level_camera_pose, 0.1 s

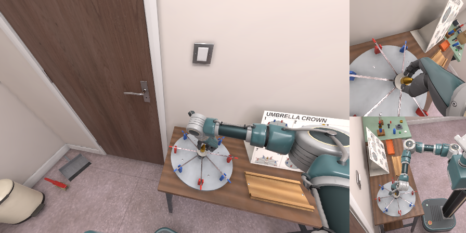R 153 542 352, -16 99 -2, 96 16 21, 25, tips 16 25 124, 24 65 125, 6 66 124, -11 43 56, -22 42 51. Base. Camera 639, 0 67 74, 100 0 0
R538636338484599498596516521025t500500500i500500500m500500500r500500500l500500500 B500500500

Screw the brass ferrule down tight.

R538635338487599489572517567029t499498499i500502500m500501500l501499500
